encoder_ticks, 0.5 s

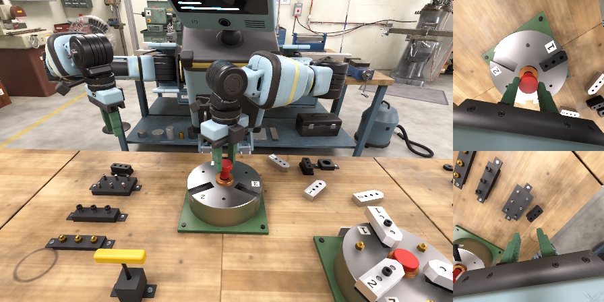R joints 131 71 -81 119 104 -105 -85, 413 -347 171, 0 0 -100, -70 -71 0, 34. L joints 128 3 -87 71 -83 96 -69, 537 -35 137, 0 0 -100, -67 75 0, 37. Torso joints 378. Base. Camera 1016 -58 480, -84 5 -54, 5 100 2
3539,2852,1122,3405,3226,851,1082,34,3500,2083,1060,2862,1102,3141,1260,37,378,0,0,2048

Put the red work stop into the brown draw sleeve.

3539,2852,1122,3406,3226,851,1083,34,3491,2087,1055,2872,1096,3132,1264,1,378,0,0,2048
